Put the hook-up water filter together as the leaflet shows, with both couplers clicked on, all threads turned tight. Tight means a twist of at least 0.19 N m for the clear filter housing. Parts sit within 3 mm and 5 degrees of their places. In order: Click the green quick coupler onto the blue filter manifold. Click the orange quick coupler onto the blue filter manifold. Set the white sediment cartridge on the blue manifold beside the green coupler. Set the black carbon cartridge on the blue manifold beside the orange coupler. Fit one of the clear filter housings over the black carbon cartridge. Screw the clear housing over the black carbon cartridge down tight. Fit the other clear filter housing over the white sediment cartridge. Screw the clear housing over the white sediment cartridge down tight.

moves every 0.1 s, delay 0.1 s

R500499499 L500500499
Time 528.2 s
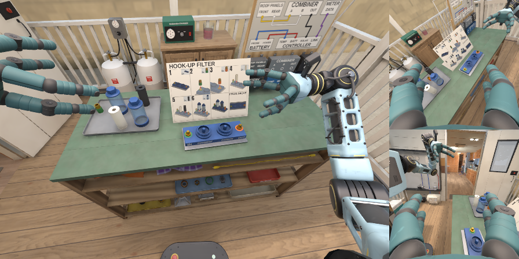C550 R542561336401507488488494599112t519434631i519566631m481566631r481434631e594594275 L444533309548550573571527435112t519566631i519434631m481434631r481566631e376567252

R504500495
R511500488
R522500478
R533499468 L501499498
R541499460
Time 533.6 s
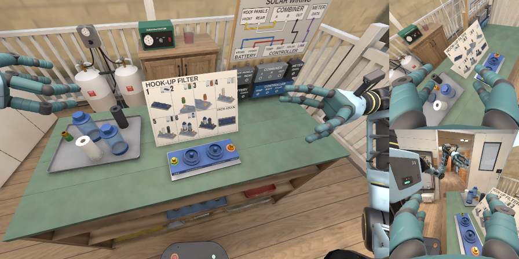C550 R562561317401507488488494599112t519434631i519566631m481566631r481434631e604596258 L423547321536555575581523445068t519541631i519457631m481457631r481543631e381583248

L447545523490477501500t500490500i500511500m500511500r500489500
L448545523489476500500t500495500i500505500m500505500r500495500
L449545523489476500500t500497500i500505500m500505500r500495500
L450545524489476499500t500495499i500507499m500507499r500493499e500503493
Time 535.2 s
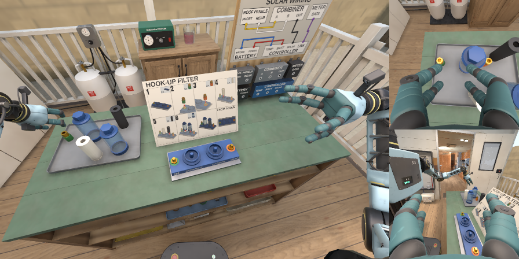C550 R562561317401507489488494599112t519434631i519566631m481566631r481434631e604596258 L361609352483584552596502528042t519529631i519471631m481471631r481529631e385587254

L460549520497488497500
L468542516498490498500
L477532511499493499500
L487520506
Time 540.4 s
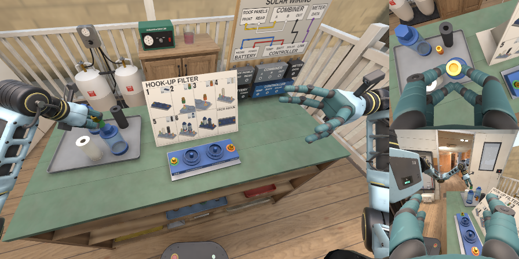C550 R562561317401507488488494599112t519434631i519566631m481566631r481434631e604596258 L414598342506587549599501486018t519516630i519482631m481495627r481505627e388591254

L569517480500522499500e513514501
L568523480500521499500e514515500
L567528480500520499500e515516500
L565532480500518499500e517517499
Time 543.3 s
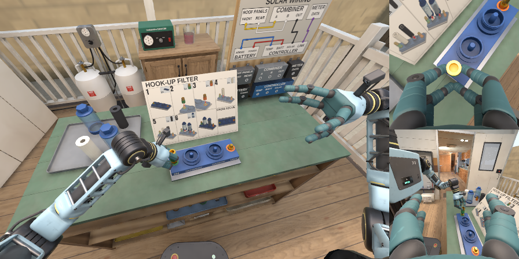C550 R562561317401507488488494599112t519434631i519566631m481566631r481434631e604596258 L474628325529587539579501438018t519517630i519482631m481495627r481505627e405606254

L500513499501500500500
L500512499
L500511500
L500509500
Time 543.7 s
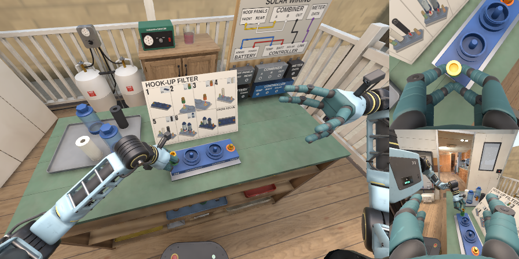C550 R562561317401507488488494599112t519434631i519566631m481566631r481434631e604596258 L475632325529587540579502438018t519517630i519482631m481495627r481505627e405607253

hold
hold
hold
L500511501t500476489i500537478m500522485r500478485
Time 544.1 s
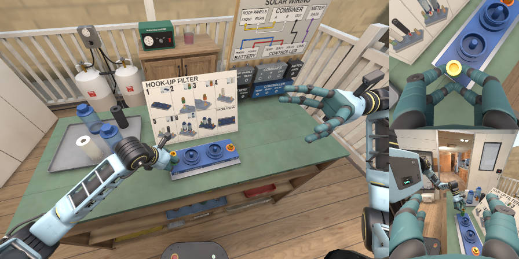C550 R562561317401507488488494599112t519434631i519566631m481566631r481434631e604596259 L475632325530586541579502438018t519517630i519482631m481495627r481505627e405607253

L501515501t500470483i500545467m500530476r500470476
L501518501t499468481m500531474r500469474
L501518501i500546466e507505498
L501518502
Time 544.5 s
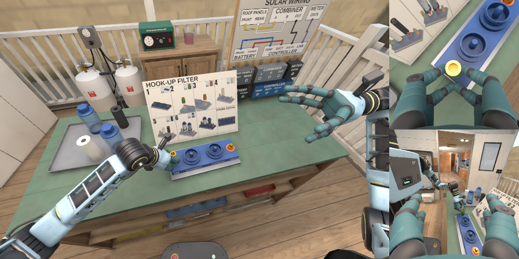C549 R562561317401507488488494599112t519434631i519566631m481566631r481434631e604596260 L475633326530585542579502438017t519515629i519481631m481495626r481505626e405607253

L500516502
L499510501t500471483
L499503500
L498498500
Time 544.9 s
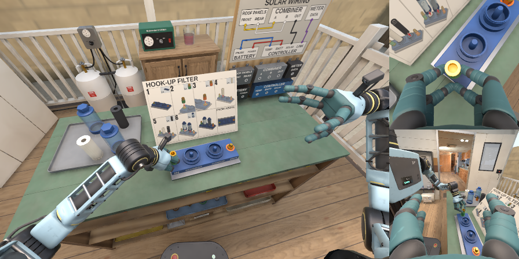C549 R562561317401507488488494599112t519434631i519566631m481566631r481434631e604596260 L475633326530585543579503438017t519514629i519481631m481495626r481505626e405608253

L498494499
L498494499
L498494499
hold
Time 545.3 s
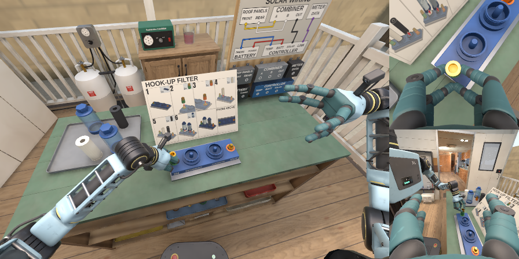C550 R562561317401507488488494599112t519434631i519566631m481566631r481434631e604596258 L475632324529587540579502438017t519515629i519481631m481495626r481505626e405607252

L499495499
hold
hold
Lt500484493i500527487m500518489r500482489
Lt501500500i500500499m500501500r500501500
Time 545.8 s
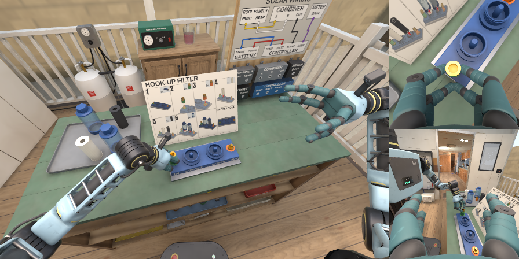C550 R562561316401507488488494599112t519434631i519566631m481566631r481434631e604596258 L475632324529587539579502438018t519515629i519482631m481495626r481505626e406607253

Lt500502500i500498500m500498500r500502500
L499495499t500503500i500496500m500496500r500503500
L497490500500499500500t500510500i500490500m500485502r500514502
L494482502t500513501i500490500m500482503r500517503
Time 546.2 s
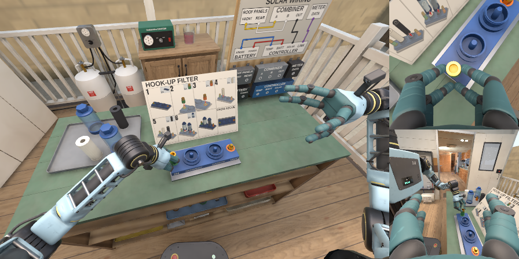C550 R562561317401507488488494599112t519434631i519566631m481566631r481434631e604596258 L475631325529587540579502438024t519519630i519479631m481493627r481508627e405607253

L485471507499498500500t500508501i500494500m500484503r500516503
L476462513499497501500m500489502r500511502e495490516
L464459519498495501500e492487517
L454459524498493501500i500501500r500504501e490485518
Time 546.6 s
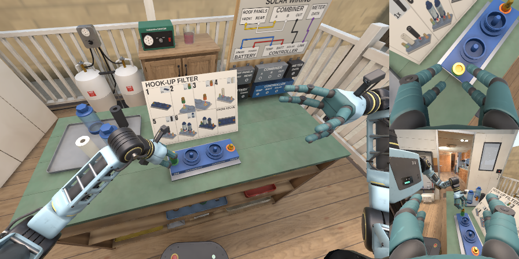C550 R562561317401507488488494599112t519434631i519566631m481566631r481434631e604596258 L471624327528587540580501440043t519529631i519470631m481475630r481525630e404605256

L447463527498490502500m500498500e488483517
L443467529497488502500e488482517
L441472531496486502500e489481517
L440476532496484502500
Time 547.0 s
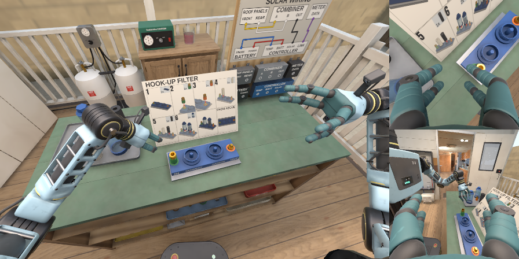C550 R562561317401507488488494599112t519434631i519566631m481566631r481434631e604596258 L456612335523589540585501447042t519529631i519471631m481472631r481528631e401600261

L439480533495482502500e484473517
L438483533494480503500
L438487533494478503500
L438490534494477502500
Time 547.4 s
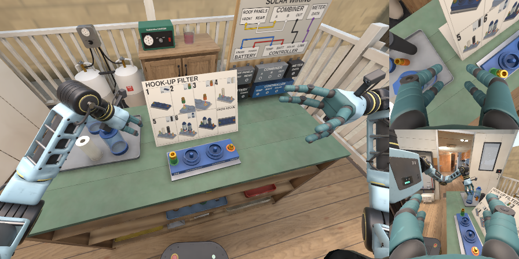C550 R562561316401507489488494599112t519434631i519566631m481566631r481434631e604596258 L435605347513592537594500466042t519529631i519471631m481471631r481528631e396591268

L438495534493476502500
L439499535493476501500
L439504536493476501500e502473524
L441510536494477501500
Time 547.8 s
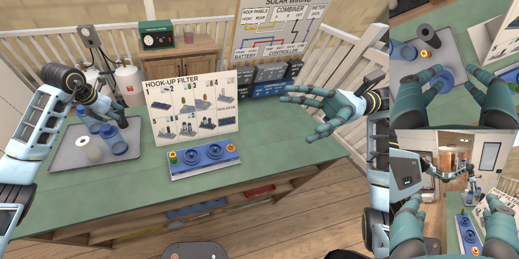C550 R562561316401507489488494599112t519434631i519566631m481566631r481434631e604596258 L416603358503595532600500490042t519529631i519471631m481471631r481528631e396583275

L444519533495479501500
L450526529495482501500
L464530520497486501500
L477528512498490501500
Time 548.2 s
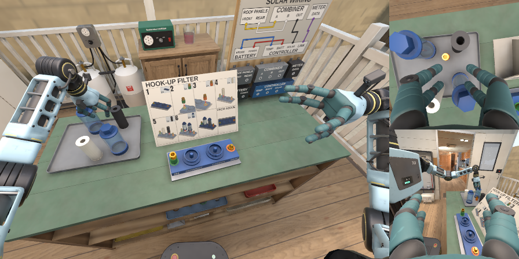C550 R562561316401507489488494599112t519434631i519566631m481566631r481434631e604596258 L400608367498597526599499511042t519529631i519471631m481471631r481528631e398578280

L490521505
L496512501
hold
hold
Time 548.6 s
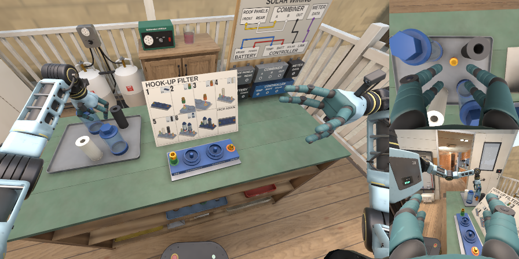C550 R562561316401507488488494599112t519434631i519566631m481566631r481434631e604596257 L394615371496597523598500519042t519529631i519471631m481471631r481528631e400577283

hold
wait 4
L501499499
hold
hold
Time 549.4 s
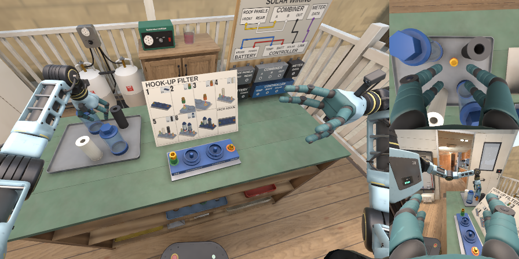C550 R562561316401507488488494599112t519434631i519566631m481566631r481434631e604596258 L395615371495597523598500519042t519529631i519471631m481471631r481528631e400577283

L500509498
L500519498
L500529498
L500534498500500499500
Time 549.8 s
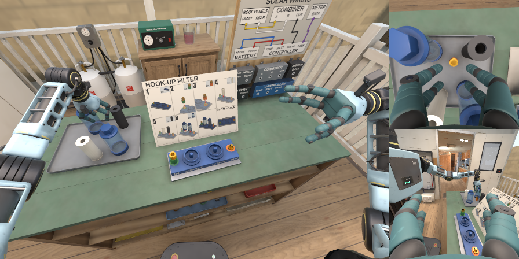C550 R562561316401507488488494599112t519434631i519566631m481566631r481434631e604596258 L395619371495597523598500519042t519529631i519471631m481471631r481528631e400578282

L500537498
L500539498
L500537498
L500534498e510511501
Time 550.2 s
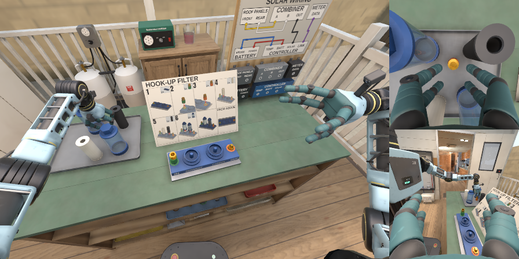C550 R562561316401507488488494599112t519434631i519566631m481566631r481434631e604596258 L395632371496597523598500519042t519529631i519471631m481471631r481528631e402581281

L499528498
L500521499
L500513498
L500506499
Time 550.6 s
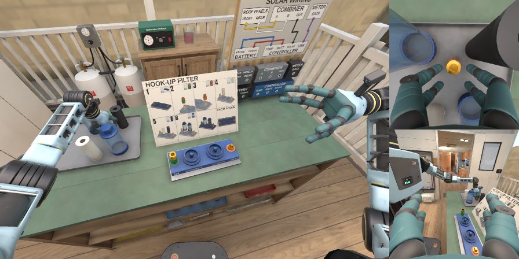C550 R562561316401507488488494599112t519434631i519566631m481566631r481434631e604596258 L395639371496597523598499519042t519529631i519471631m481471631r481528631e404584281

hold
hold
hold
Lt500494500i500506500m500505500r500494500
Lt500488500i500512500m500511500r500488500
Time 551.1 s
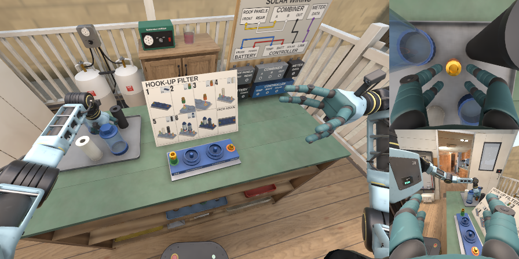C550 R562561316401507488488494599112t519434631i519566631m481566631r481434631e604596258 L395640371496597523598500519039t519528631i519472631m481472631r481527631e404584281

Lt500488500i500512500m500511500r500488500
Lt500490500i500511500m500511500
Lt499500500i500501500m500504500r500494500
L500498498m500504500
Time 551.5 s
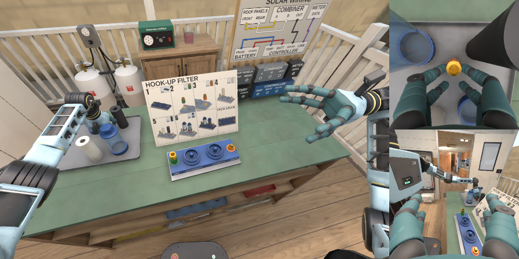C550 R562561316401507488488494599112t519434631i519566631m481566631r481434631e604596258 L395640371496597523598500519022t519518632i519480632m481484631r481516631e404584281

L500490498t500493498i500510496m500505498r500493497
L500478499t500484495i500523491m500517493r500483492
L500461499t500478490i500532484m500526486r500474485
L500446499t500478490i500534482m500523487r500477486
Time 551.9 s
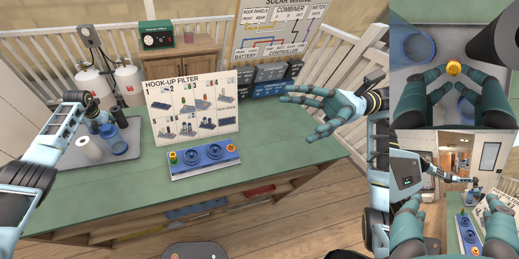C550 R562561316401507488488494599112t519434631i519566631m481566631r481434631e604596258 L395637371496597523598500519019t518517631i519481631m481493628r481505627e404584281

L500437498i500535482r500481488
L501433498
L506439496
L515448494500501500500e500489506
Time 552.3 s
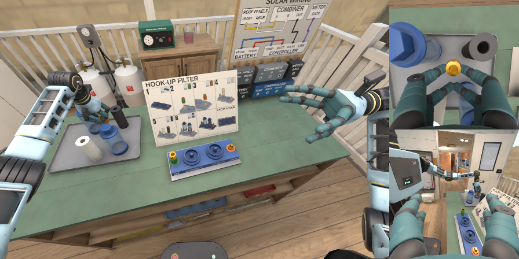C550 R562561316401507488488494599112t519434631i519566631m481566631r481434631e604596258 L395616371496597524598500519018t518516631i519481632m481494627r481504627e400577282

L531461489500503500500
L547470483500506500500
L560480478500508500500e499506496
L566487475499510500500e499506495
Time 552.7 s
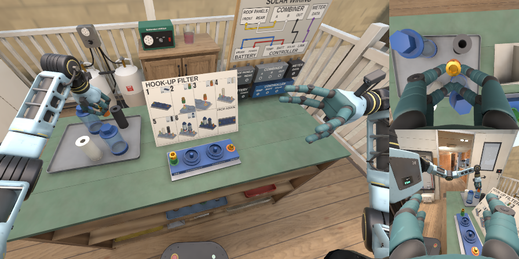C550 R562561316401507488488494599112t519434631i519566631m481566631r481434631e604596258 L405605367496597524599500516018t518516631i519481632m481494627r481504627e400577282

L569493474499512500500e499502498
L571497474499514499500e503503501
L572499475499516499500e506501504
L573501476499518499500e509499508
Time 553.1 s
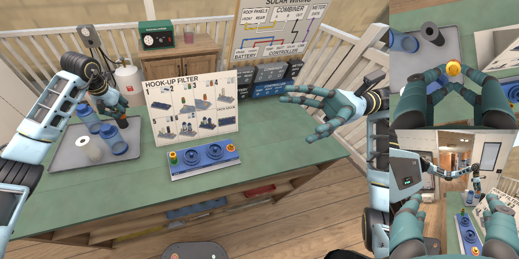C550 R562561316401507488488494599112t519434631i519566631m481566631r481434631e604596258 L428603359499597524600501501018t518516631i519481632m481494627r481504627e400579281

L574503479499519499500e515501511
L574505481499521499500e522504514
L574506484499522499500
L574508486499523499500i499535481
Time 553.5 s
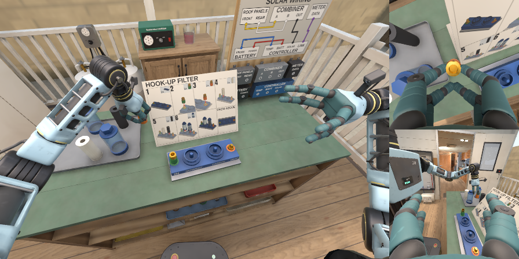C550 R562561316401507488488494599112t519434631i519566631m481566631r481434631e604596258 L451604353504597523598501480018t518516631i519481632m481494627r481504627e405579285

L574509488500524499500i499535481
L574510490500524499500i499535481
L573511492500524499500i499535481
L573513493500524499500i499535481e545502515
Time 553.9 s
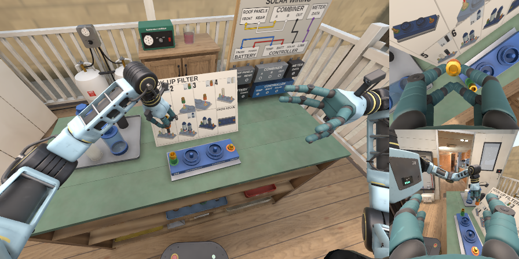C550 R562561316401507488488494599112t519434631i519566631m481566631r481434631e604596258 L472607350509597521591500458018t518516631i519481632m481494627r481504627e413580289

L573514493500525499500i498535481e547502513
L572516493500524499500i498535481e549501511
L572517492501524499500i498535481e550498509
L571517491501523500500i498535481e551495507
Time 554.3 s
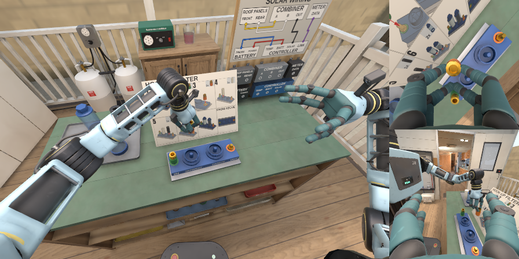C550 R562561316401507488488494599112t519434631i519566631m481566631r481434631e604596258 L495611348515597517577500436018t518516631i519481632m481494627r481504627e427580293

L571518490501521500500i498535481e553494504
L570519489501520499500i498535481e556493502
L568520489501517499500i498535481e556493497
L563519489501515499500i498535481
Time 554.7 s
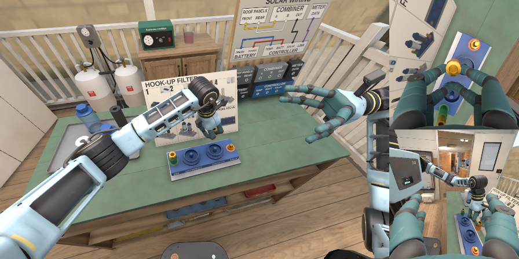C550 R562561316401507488488494599112t519434631i519566631m481566631r481434631e604596258 L520618345518597513558500419018t518516631i519481632m481494627r481504627e448578295

L551518490501511499500i498535481
L537515492500508499500i498535481
L521510494i498535481
Li498535481
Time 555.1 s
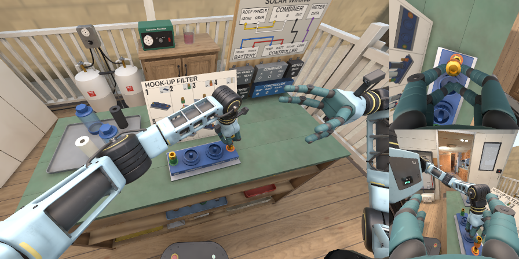C550 R562561316401507488488494599112t519434631i519566631m481566631r481434631e603596258 L533623343519597511550500413018t518516631i519481632m481494627r481504627e458576293

Li498535481
Li498535481
Li498535481
Li498535481
L499499499i497535481
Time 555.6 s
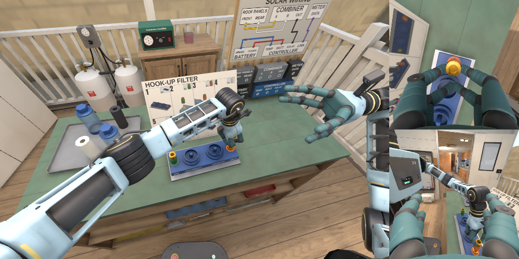C550 R562561316401507488488494599112t519434631i519566631m481566631r481434631e603596258 L535624343520597511549500413018t518516631i519481632m481494627r481504627e461576293

Li497535481
L499500499502500499500i497535481
L499501498504500498500i497535481
L498503497504500498500i497535481
L498503497503500498500i497535481
L498505498i497535481
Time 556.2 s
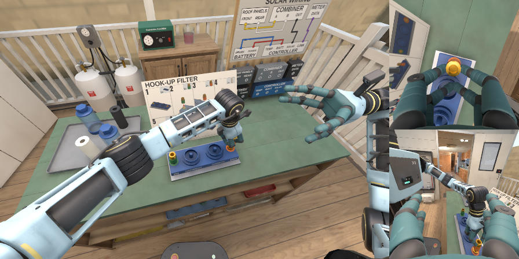C550 R562561316401507488488494599112t519434631i519566631m481566631r481434631e603596258 L535625342521597514549502413018t518516631i519481632m481494627r481504627e459578293

L499507499i497535481
L499510499i497535481
L499512499i497535481
L499513499i497535481
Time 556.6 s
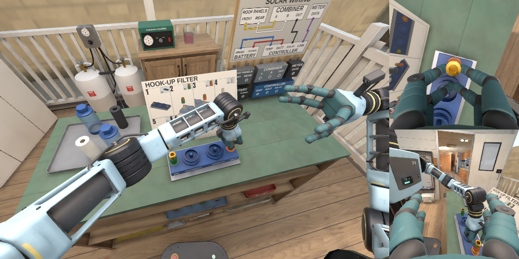C550 R562561316401507488488494599112t519434631i519566631m481566631r481434631e603596258 L535627342522596515549502413018t518516631i519481632m481494627r481504627e459579292

L499513499t501480491i497535481
L499512499i497535481
L500510499i497535481
L499509499i497535481
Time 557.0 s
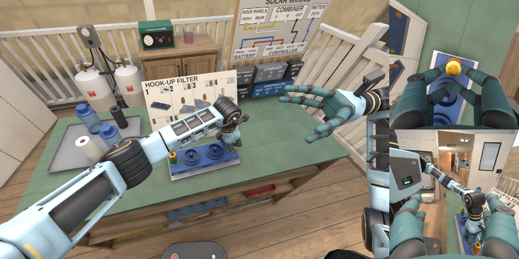C550 R562561316401507488488494599112t519434631i519566631m481566631r481434631e604596258 L535631343523596515549502413018t519516630i519482632m481494627r481504627e459580292

Li497535480
Li497535481
Lt499479491
hold
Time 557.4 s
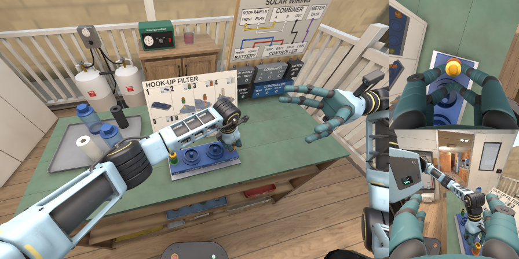C550 R562561317401507488488494599112t519434631i519566631m481566631r481434631e604596259 L536631343523596516549502413018t519516630i519482631m481494627r481504627e459580292

hold
L500511500t500471484i500544470m500529478r500471478
L500516501t500468481i500547465m500532474r500468474
L500519501i500548464m500533473r500468473
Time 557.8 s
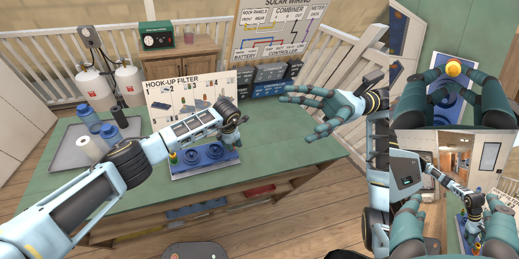C550 R562561317401507488488494599112t519434631i519566631m481566631r481434631e604596259 L536632343524596516549502413017t519515630i519482631m481494627r481504627e459580292

L500521501
L500520501
L500519501
L499512501
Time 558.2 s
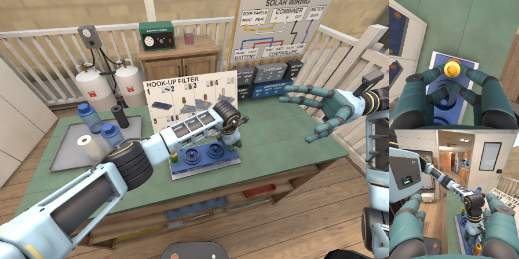C549 R562561317401507488488494599112t519434631i519566631m481566631r481434631e605596260 L537633344525595517549503413017t519513629i519480631m481494627r481504627e460581293

L499505501
L498499501
L498495500
L498494500
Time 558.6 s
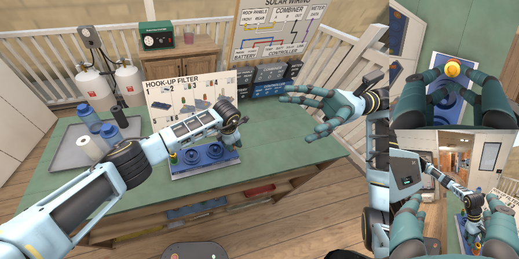C550 R562561317401507488488494599112t519434631i519566631m481566631r481434631e604596259 L536632343523596516549502413017t519514629i519481631m481494627r481504627e459580292

L498494500
hold
hold
hold
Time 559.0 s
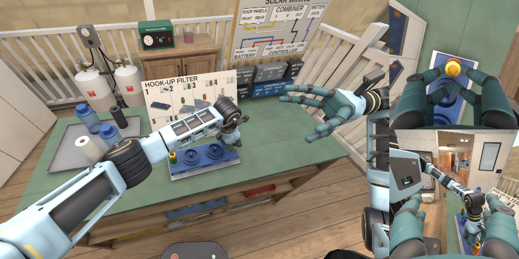C550 R562561317401507488488494599112t519434631i519566631m481566631r481434631e603596258 L535631342522596515549502413017t519515630i519481631m481494627r481504627e459579292

Lt500483493i500528487m500519489r500482489
Lt500499500i500500499m500501500r500501500
Lt500502500i500498500m500498500r500502500
L498495499t500503500i500496500m500496500r500504500
L495489499t500510499i500491499m500486501r500514501
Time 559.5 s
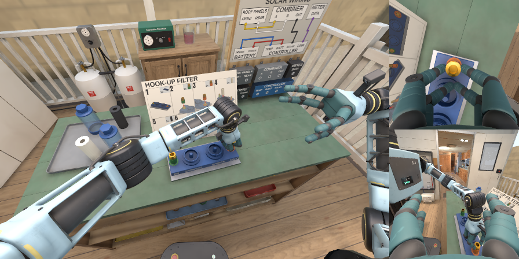C550 R562561316401507488488494599112t519434631i519566631m481566631r481434631e603596258 L535630343522596515549502413024t519518630i519478632m481492628r481507627e459579292

L488482499t500525500i500480499m500473503r500528503e490501503
L474474500t500520501i500484500m500474503r500527504
L459469500t500511501i500490500r500519502
L446468501t500501500i500497500m500490500r500510500
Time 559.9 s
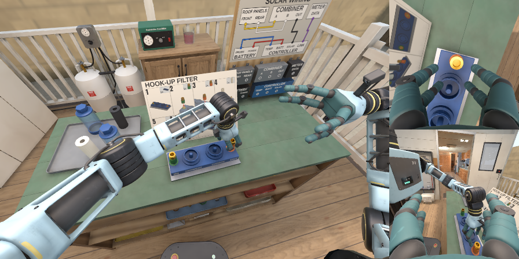C550 R562561316401507488488494599112t519434631i519566631m481566631r481434631e603596258 L531625343522596515549502413060t519539631i519463631m481468631r481531631e455579293

L437468501500500500500m500495500r500505500
L432470501e444503500
L430472501500499500500
L428475500500499499500r500501500
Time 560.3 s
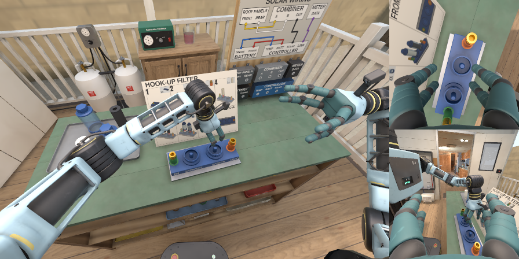C550 R562561316401507488488494599112t519434631i519566631m481566631r481434631e604596258 L513615343523596515549502413061t519539631i519461631m481462631r481538631e439580295

L427476500
L427478499500499499500
L426480499500499499500e448498483
L426483497500499499500
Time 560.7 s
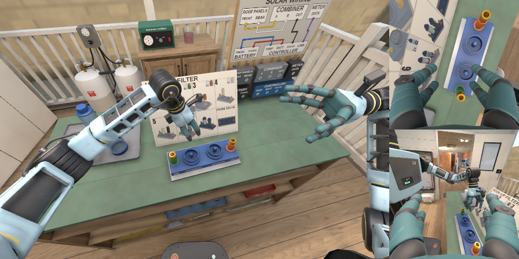C550 R562561316401507488488494599112t519434631i519566631m481566631r481434631e604596258 L491608344525596516550502414061t519539631i519461631m481461631r481539631e421580292

L425485496500499499500
L425487495501499498500
L424489495501499498500
L424492494501498498500
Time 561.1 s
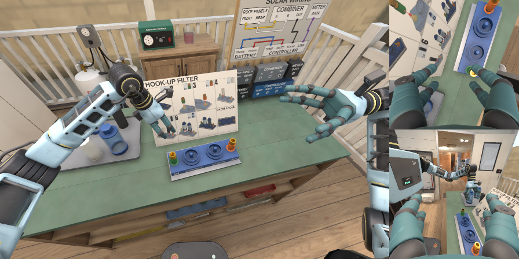C550 R562561316401507488488494599112t519434631i519566631m481566631r481434631e604596258 L465603343527595518551502414061t519539631i519461631m481461631r481539631e401579282

L424494494501498498500
L424497493501498497500e461491461
L425499493501498497500e465491460
L425502493501498497500
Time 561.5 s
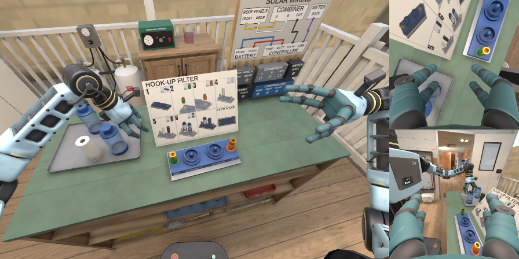C550 R562561316401507488488494599112t519434631i519566631m481566631r481434631e604596258 L445601342529594520553501415061t519539631i519461631m481461631r481539631e390577273

L425504494501498497500
L425506494502498497500
L426508495502498497500
L426509496502498498500
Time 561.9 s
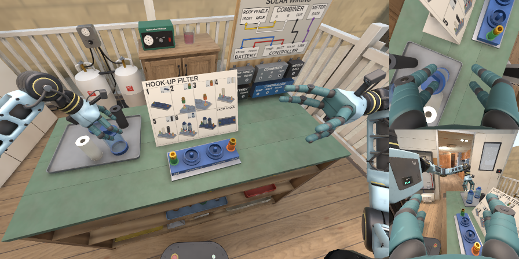C550 R562561316401507488488494599112t519434631i519566631m481566631r481434631e604596258 L421603341532592521555500416061t519539631i519461631m481461631r481539631e381573260

L427511497502498498500
L429515497501498498500
L434518497501498498500
L449520497
